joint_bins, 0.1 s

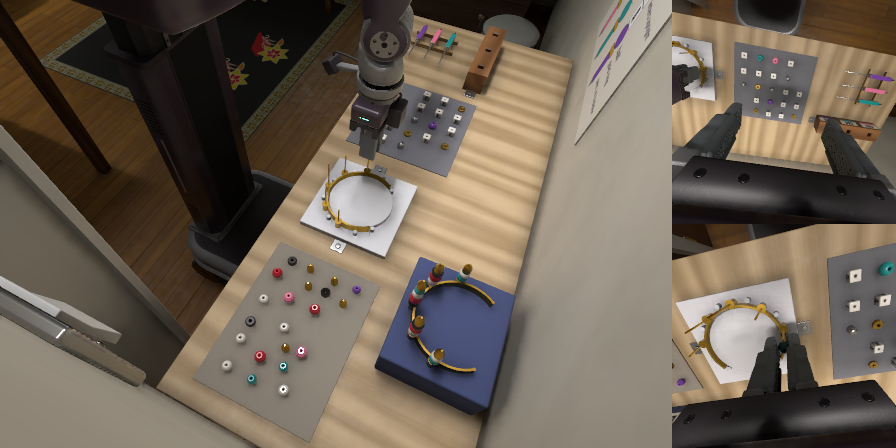R joints -19 43 39 95 3 3 17, 362 -83 868, 0 0 -100, 0 100 0, 13. L joints -10 14 20 124 1 22 9, 345 137 1062, 0 0 -100, 0 100 0, 94. Torso joints 834. Base. Camera 518 -566 1398, -22 49 -84, 90 44 3

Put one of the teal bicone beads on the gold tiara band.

128 130 129 126 129 127 127 23 128 128 128 128 128 128 128 255 128 128 128 128
